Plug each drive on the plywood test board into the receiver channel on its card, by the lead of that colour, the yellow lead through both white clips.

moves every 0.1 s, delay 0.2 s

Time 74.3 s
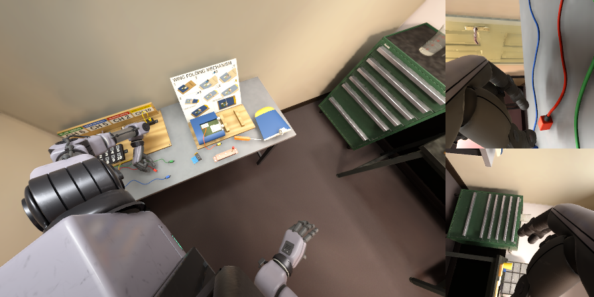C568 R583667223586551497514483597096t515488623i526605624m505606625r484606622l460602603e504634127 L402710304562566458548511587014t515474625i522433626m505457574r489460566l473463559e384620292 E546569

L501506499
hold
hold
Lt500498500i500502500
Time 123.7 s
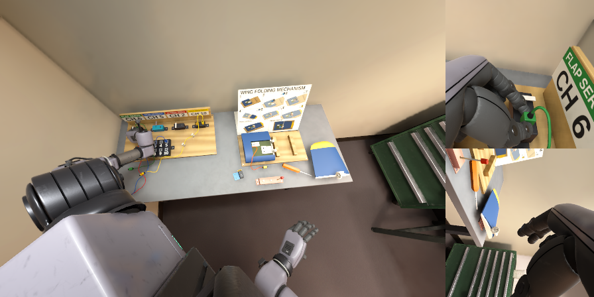C569 R580667218586551497514483597096t515488623i526605624m505606625r484606622l460602603e502634122 L369705362487566574595487528000t515464624i521444626m505455563r488457556l472460551e378624273 E546569

hold
Lt504484494
L500500500
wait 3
Lt504486495i499516493
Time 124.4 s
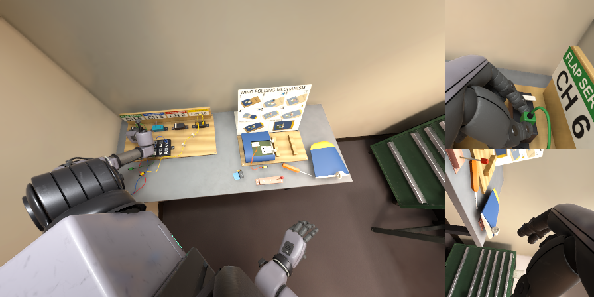C569 R580667218586551497514483597096t515488623i526605624m505606625r484606622l460602603e501634122 L369705362486566574595488529003t515466624i521442626m505455563r488457556l472460551e379624273 E546569

Lt501494499i499507498
Lt500501500i500499500
hold
Li500499500
Lt500501500
Lt500502500i500498500
Lt501506500i501493499m500501502r500501502l500501502
Lt501508500i501491499m500501506r500501505l500501504
Lt500506500i501493499m500502507r500501505l501502505
Li500497500m500501507r500501505l500502505
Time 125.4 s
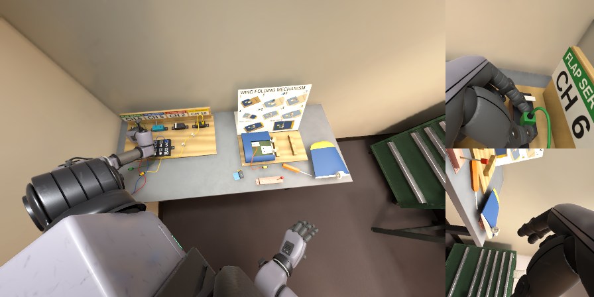C569 R580667218586551497514483597096t515488623i526605624m505606625r484606622l460602603e501634122 L369705362486566574595488529012t516472624i522435625m505456566r488458559l473461553e379624273 E546569

Lm500500506r500501505l500501504
Lr500501504l500500503
L500499499r500501503l500500502
L500498498m500500501
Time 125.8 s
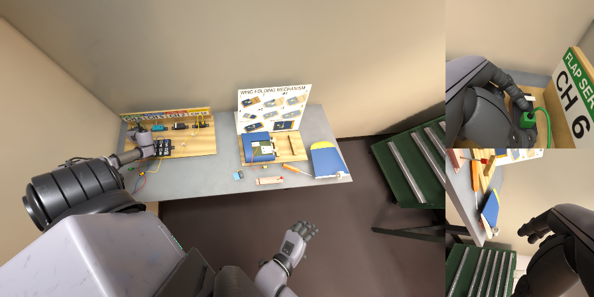C569 R580667218586551497514483597096t515488623i526605624m505606625r484606622l460602603e501634122 L369705362486566574595488529014t515474624i522433625m505456573r489459564l473462558e379624273 E546569

L502493495500499499500l500500501
L504486493501498498500
L508480492504494495500
L512476493507490492500
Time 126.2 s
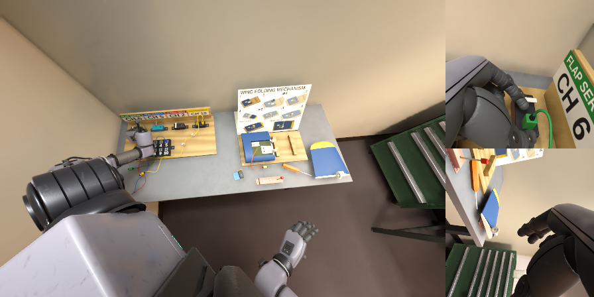C569 R580667218586551497514483597096t515488623i526605624m505606625r484606622l460602603e501634122 L370701359486565574594485530014t515474624i522433625m505456574r489460566l473462559e376621273 E546569

L517478497509485487500
L521481501511482484500
L523486505513479481500
L523492506513479480500
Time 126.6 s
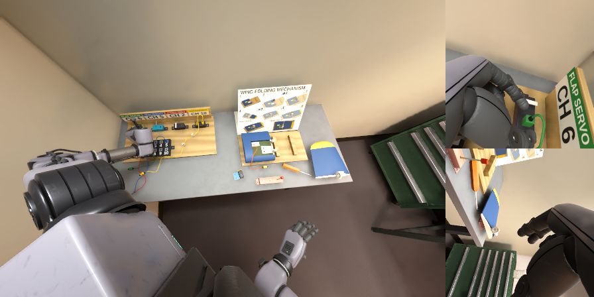C569 R580667218586551497514483597096t515488623i526605624m505606625r484606622l460602603e501634122 L376693358482559579583467544014t515474624i522433625m505457574r489460566l473462560e371612278 E546569

L522496506513479480500
L522497506513480480500
L523498506513480479500
L522498506513480479500
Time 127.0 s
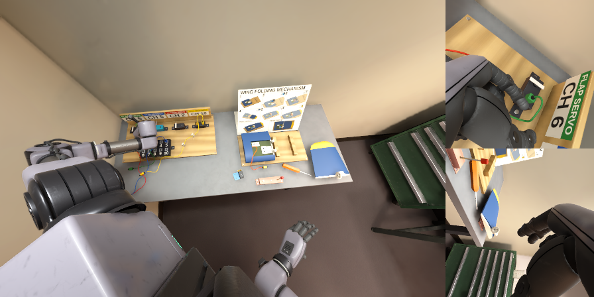C569 R580667218586551497514483597096t515488623i526605624m505606625r484606622l460602603e501634122 L385690361473550582555437556014t515474624i522433625m505457574r489460566l473462560e371609284 E546569

L523498506513479480500
L523497506514479480500
L522497506514480480500
L521497506513480480500
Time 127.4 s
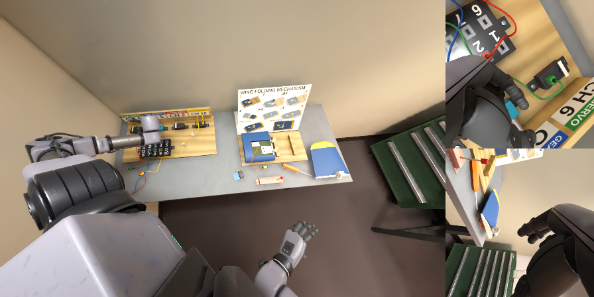C569 R580667218586551497514483597096t515488623i526605624m505606625r484606622l460602603e501634123 L394689363462543582517416552014t515474624i522433625m505457574r489460566l473462560e372608288 E546569

L521497506513480480500
L521496506513481480500
L520495506514481481500
L520494507514481481500
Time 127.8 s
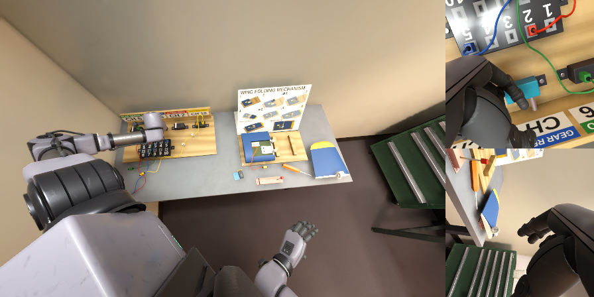C569 R580667218586551497514483597096t515488623i526605624m505606625r484606622l460602603e501634122 L403687366450540577475408532014t515474624i522433625m505457574r489460566l473462560e373607289 E546569

L521495506513481480500
L520493506514481479500
L519492506514481479500
L518492506514481479500
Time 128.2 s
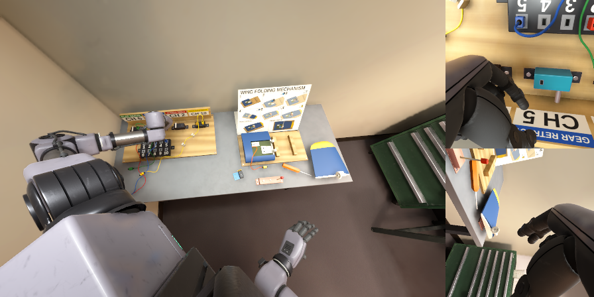C569 R580667218586551497514483597096t515488623i526605624m505606625r484606622l460602603e501634123 L410685368442541571448415507014t515474624i522433625m505457574r489460566l473462560e373608289 E546569

L518491506513482479500
L518490506513482478500
L517489506514482478500
L517490506514482478500
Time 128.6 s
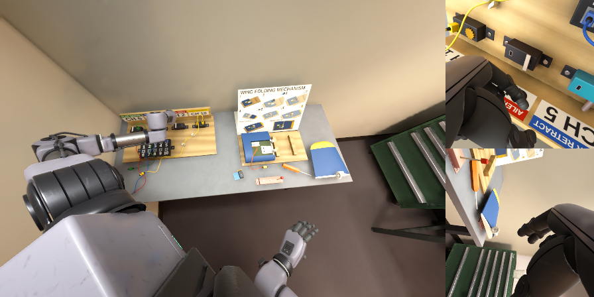C569 R580667218586551497514483597096t515488623i526605624m505606625r484606622l460602603e501634122 L418680370438548562426439472014t515474624i522433625m505457574r489460566l473462560e374610288 E546569

L516490507513482478500
L515491509513483478500
L513493512513483478500
L513497514513483477500
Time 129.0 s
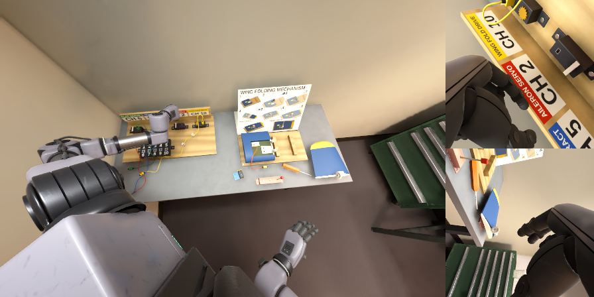C569 R580667218586551497514483597096t515488623i526605624m505606625r484606622l460602603e501634123 L425677373439556556422472444014t515474624i522433625m505457574r489460566l473462560e376614286 E546569

L513498516512484478500
L511499515511485481500
L509499512508488485500
L505499508506493490500
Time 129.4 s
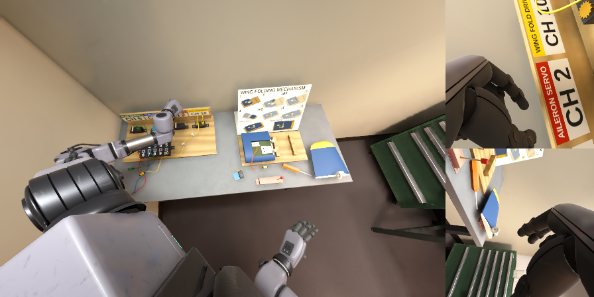C569 R580667218586551497514483597096t515488623i526605624m505606625r484606622l460602603e501634123 L430676379445565552434504425014t515474624i522433625m505457574r489460566l473462560e382624283 E546569

L502499504503497495500
hold
hold
L500500500500500500500
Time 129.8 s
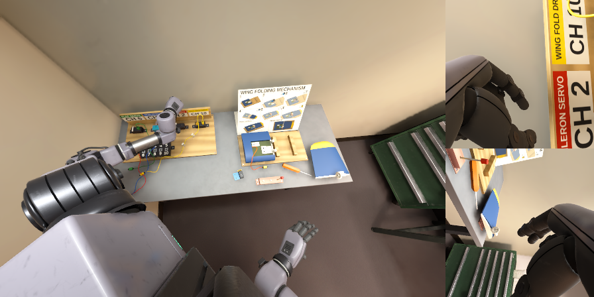C569 R580667218586551497514483597096t515488623i526605624m505606625r484606622l460602603e501634122 L431676381447567552438511422014t515474624i522433625m505457574r489460566l473462560e385626282 E546569

hold
B501498504
B504494512
B508489524
B513485535
B516480545
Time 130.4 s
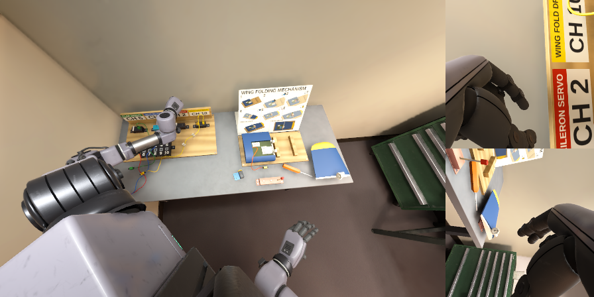C569 R581668220586551498513483598096t515488623i526605624m505606625r484606622l460602603e506634123 L430676380446567551439511422014t515474624i522433625m505457574r489460566l473462560e385626280 E546569

B520476555
B522473562
B526470570
B527468575
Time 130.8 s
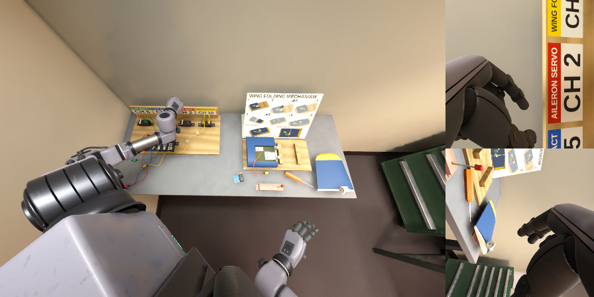C569 R584667226586551503507483598096t515488623i526605624m505606625r484606622l460602603e513634124 L423676376443567548444511418014t515474624i522433625m505456574r489460566l473462560e385626274 E546569

B529466580
B531464583
B531464583
B532463585
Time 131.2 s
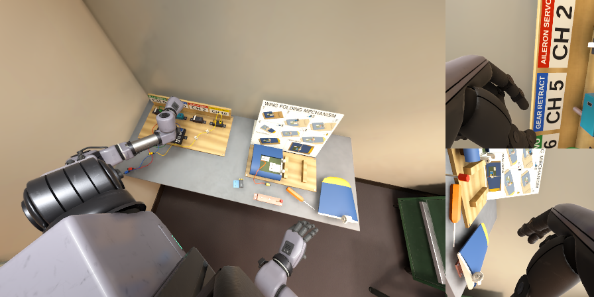C569 R579668225586551502508483598096t515488623i526605624m505606625r484606622l460602603e512635126 L420677377444567548443511419014t515474624i522433625m505457574r489460566l473462560e380627273 E546569

B531465583
B530466581
L500500501 B528468576
B525470570
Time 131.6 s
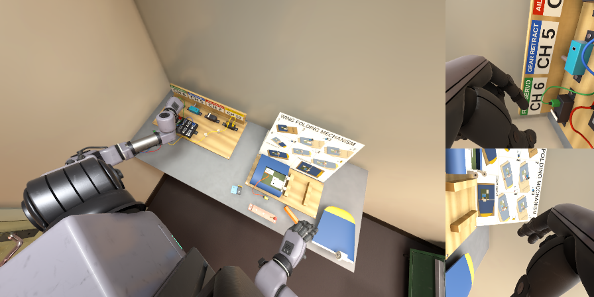C569 R584669229586551504506483598096t515488623i526605624m505606625r484606622l460602603e514636127 L422677378443567547445511417014t515474624i522433625m505456574r489460566l473462560e384627276 E546569

B522473562
B519476553
B515481543
B512485533
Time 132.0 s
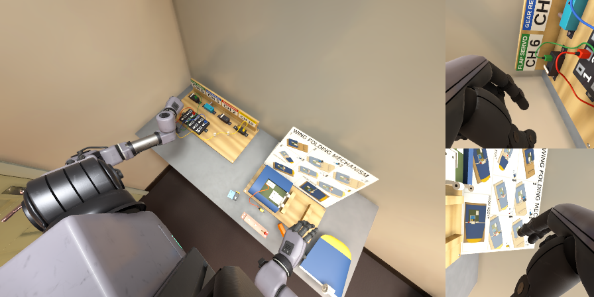C569 R585668227586551501509483598096t515488623i526605624m505606625r484606622l460602603e512635127 L427677380444567549442511419014t515474624i522433625m505456574r489460566l473462560e386626280 E546569

B508490524
B504494512
hold
hold
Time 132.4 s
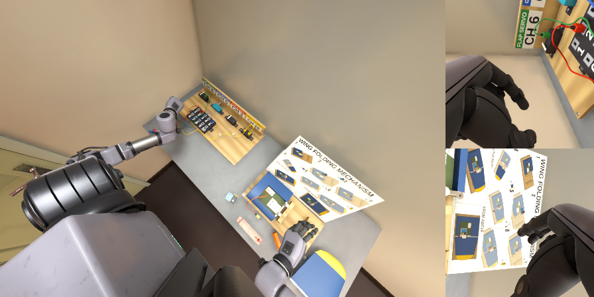C568 R584667223586551499512483598096t515488623i526605624m505606625r484606622l460602603e508634125 L432676382446567551440511421014t515474624i522433625m505456574r489460566l473462560e387626282 E546569

hold
hold
L500501500
L499505501
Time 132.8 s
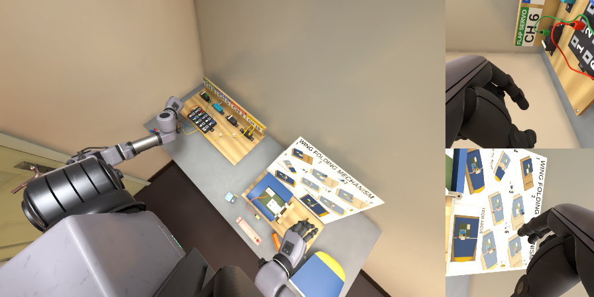C568 R583667222586551498513483598096t515488623i526605624m505606625r484606622l460602603e506634125 L432676382446567551439511422014t515474624i522433625m505456574r489460566l473462560e387626283 E546569

L497511503
L495521506
L493531508
L491541510500499500500
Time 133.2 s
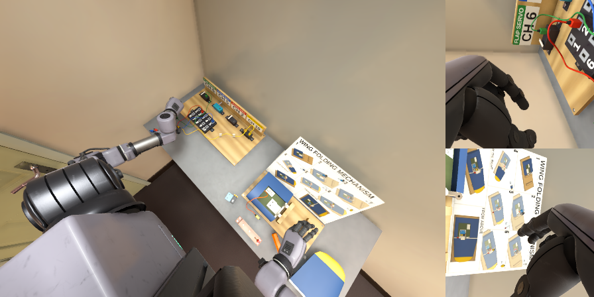C568 R583667222586551498513483598096t515488623i526605624m505606625r484606622l460602603e506634125 L431680384446567551439511422014t515474624i522433625m505456574r489460566l473462560e390628282 E546569

L490544511
L490546512
L489545512
L491539510
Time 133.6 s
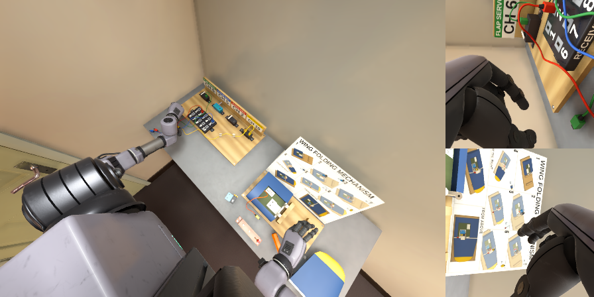C568 R583667222586551498513483598096t515488623i526605624m505606625r484606622l460602603e506634125 L427698388445567551440511421014t515474624i522433625m505456574r489460566l473462560e400636281 E546569

L493533507
L495524504
L496517503
L498509502
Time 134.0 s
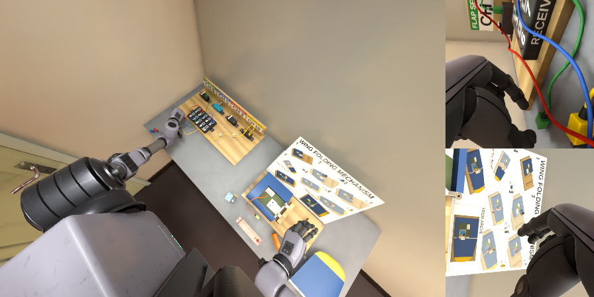C568 R583667222586551498513483598096t515488623i526605624m505606625r484606622l460602603e506634125 L424712391445567551440511421014t515474624i522433625m505456574r489460566l473462560e408639285 E546569

L499504501
hold
L500500499500499500500
hold
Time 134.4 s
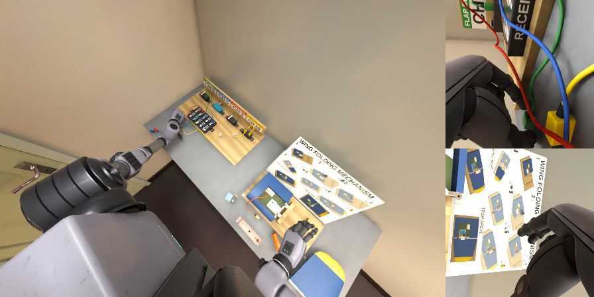C568 R583667222586551498513483598096t515488623i526605624m505606625r484606622l460602603e506634125 L424714392446567551439511421014t515474624i522434625m505456574r489460566l473462560e410639287 E546569

hold
Lt500499500i500501500
Lt500496500i500504500
hold
Lt500496500i500505500
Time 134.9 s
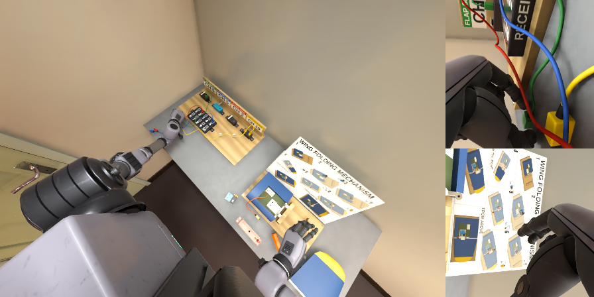C568 R583667222586551498513483598096t515488623i526605624m505606625r484606622l460602603e506634125 L424714392445567550440511421012t515472624i522434626m505456574r489460566l473462560e410640286 E546569

Lt500496500i500505500
Li500505500
Lt500497501i500506500
L499501500t500497500i499506499
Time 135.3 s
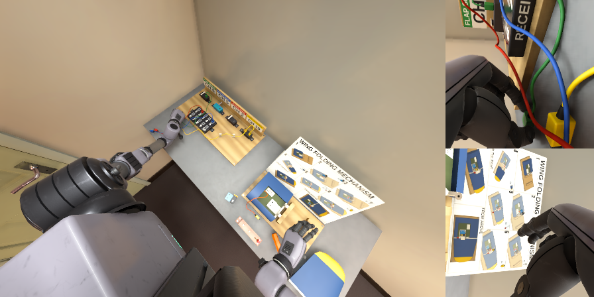C568 R583667222586551498513483598096t515488623i526605624m505606625r484606622l460602603e506634125 L424714392445567550440511421005t515468624i522439626m505456574r489460566l473462560e410640286 E546569

Lt500496500i499507499
hold
Lt501490497i499511496m500500498r500500498l500500498
Lt502483494i499517493m500500497r500500497
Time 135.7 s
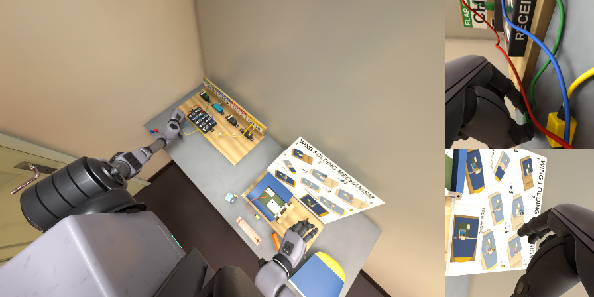C568 R583667222586551498513483598096t515488623i526605624m505606625r484606622l460602603e506634125 L424714392445567551440511421003t515467625i521441626m505456574r489460566l473462560e410640286 E546569

Lt503482493i499518492m500500497l500500497
Lt503482494i498519492m500500497r500500497
Lt504483494m500500497r500500497l500500498
Lt505483494m500500497l500500498
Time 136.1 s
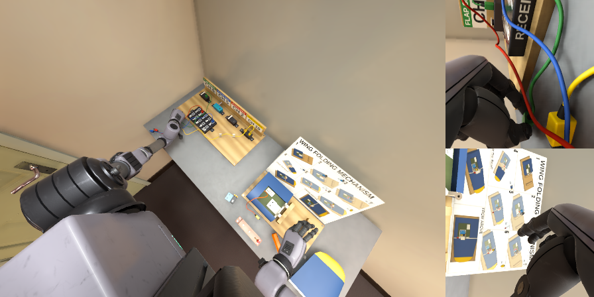C568 R583667222586551498513483598096t515488623i526605624m505606625r484606622l460602603e506634125 L424714392445567550440511421001t513465624i521442626m505456570r489460562l473462556e410640286 E546569

Lm500500497r500500497l500500498
hold
L500497500m500500497r500499497l500499498
L500492500
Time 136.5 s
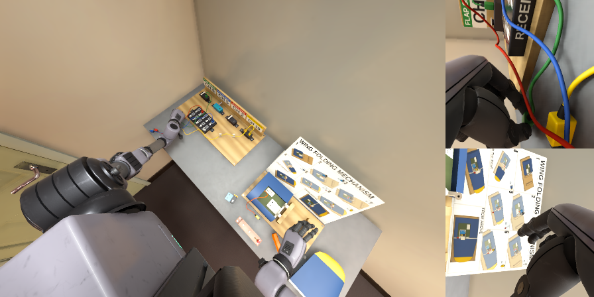C568 R583667222586551498513482598096t515488623i526605624m505606625r484606622l460602603e506634125 L424714392445567550440511421001t513465624i521442626m505456567r489460559l473462554e410640286 E546569

L500481500t506486496i499516494m500500497r500499498l500499498
L500472500t506491498i499511496m500499498r500499499l500499498
L500467500t505493498i499510496r500499499
L500466500t504492498i499510497l500499499
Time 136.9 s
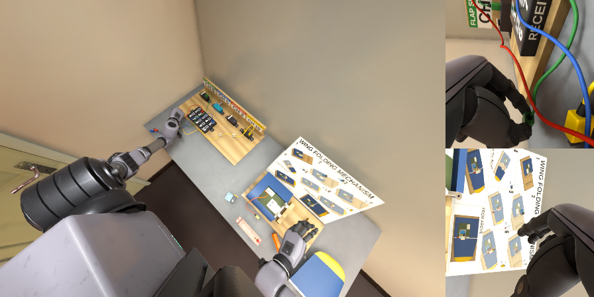C568 R583667222586551498513483598096t515488623i526605624m505606625r484606622l460602603e506634125 L424706392445567550440511421002t515466624i521442626m505456563r488458556l473461552e405638285 E546569

L500473500500500500500r500499500
L500483500t502488497i499511496
Lt502490497i499509496
L500497501
